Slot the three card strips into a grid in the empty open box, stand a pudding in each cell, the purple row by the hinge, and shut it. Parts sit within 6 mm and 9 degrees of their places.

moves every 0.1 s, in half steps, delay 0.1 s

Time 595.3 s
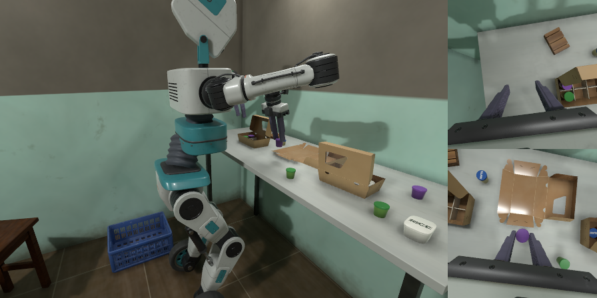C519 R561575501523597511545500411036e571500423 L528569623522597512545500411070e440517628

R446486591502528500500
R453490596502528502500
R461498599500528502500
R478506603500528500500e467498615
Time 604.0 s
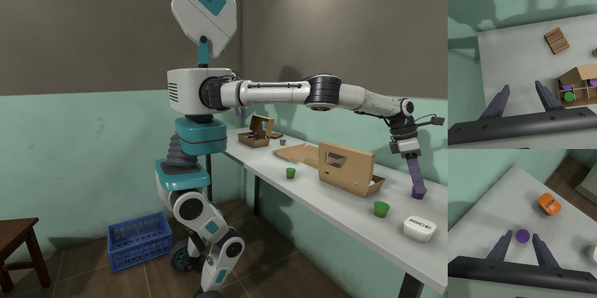C519 R657593409532592479445500417056e565516402 L528569623523597512545500411070e440517628

hold
hold
hold
hold
R496476502500498500500
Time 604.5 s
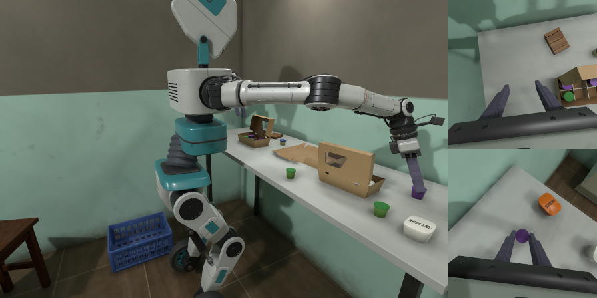C519 R657593409532592479445500417036e565516402 L528569623523597512545500411070e440517628

R493452511500496500500
R478438533500492500500
R460438555500486500500
R446444569500484500500
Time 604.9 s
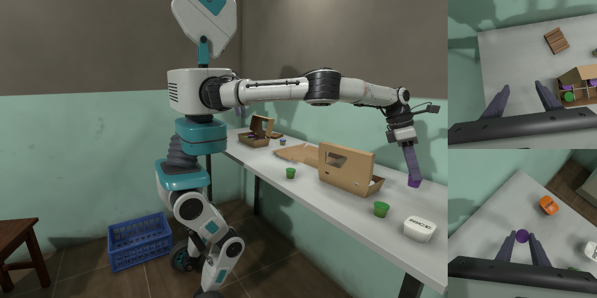C519 R653583415533592480449500414036e563512399 L528569623522597512545500411070e440517628

R439454578500484502500e482472480
R433462582500482502500e486478485
R431466583500482502500e488488487
R429468581500482502500e491488491
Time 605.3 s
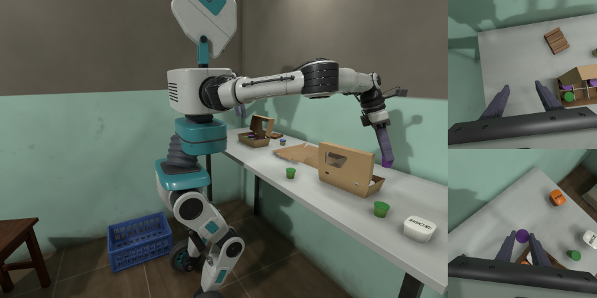C519 R639573431535592485461500408036e558507394 L528569623522597512545500411070e440517628

R427472581500480502500
R425476581500480502500
R423478581500480502500
R421480582500478502500
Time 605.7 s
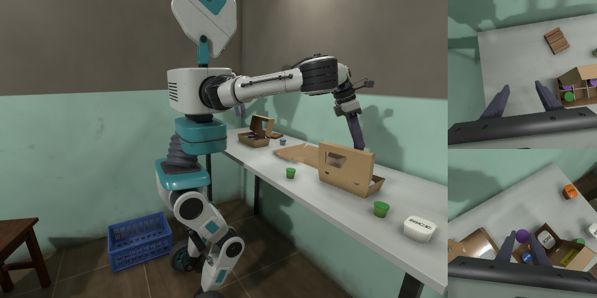C519 R623567449537592490475500403036e557505392 L528569623522597512545500411070e440517628

R421484582500478502500e508480517
R423486583502478502500
R423486583502478502500
R423488583500478502500
